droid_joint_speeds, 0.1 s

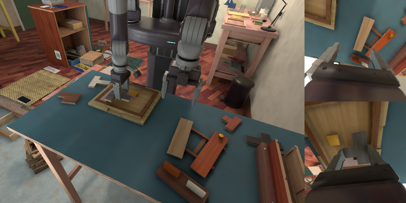R joints -17 36 37 103 -2 5 112, 361 -103 885, 0 0 -100, 100 -6 0, 70. L joints -2 30 22 91 0 37 2, 479 171 1023, 0 0 -100, 0 100 0, 94. Torso joints 811. Base. Camera 941 182 1372, -75 -17 -64, -28 96 8

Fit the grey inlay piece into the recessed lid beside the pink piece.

[-0.02, 0.07, 0.07, 0.01, 0.06, -0.14, 0.05, 0.36, 0.00, -0.04, -0.02, 0.01, 0.00, 0.04, 0.00, 0.00, -0.019, 0.000, 0.000, 0.00]
